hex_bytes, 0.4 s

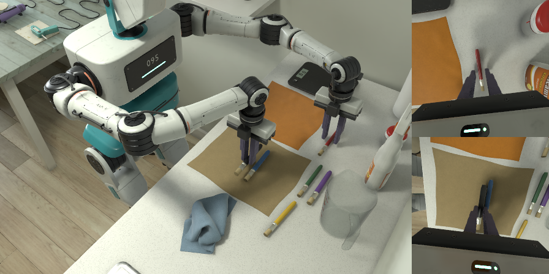R 105 877 717, 1 100 0, 80 -1 -61, 16. L 377 899 815, 5 100 -5, 79 -7 -61, 29. Base. Camera 1837, -2 74 68, 100 3 0

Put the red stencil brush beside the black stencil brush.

8CF7888A480F7FE801FFF7FE7F688B800800800C66800800800
